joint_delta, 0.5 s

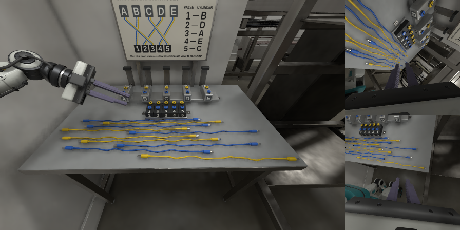R joints 72 123 -37 126 131 -91 16, 253 -392 243, 31 25 -92, 5 -97 -25, 21. L joints 87 63 -80 89 -41 66 -107, 516 183 186, 12 -84 -53, 78 -25 58, 21. Torso joints 307. Base. Head 0 43. Camera 153 0 442, 73 0 -68, 0 -100 0

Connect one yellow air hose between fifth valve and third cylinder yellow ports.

R569453321498544614337500 L374545509517599271538500 B500500500
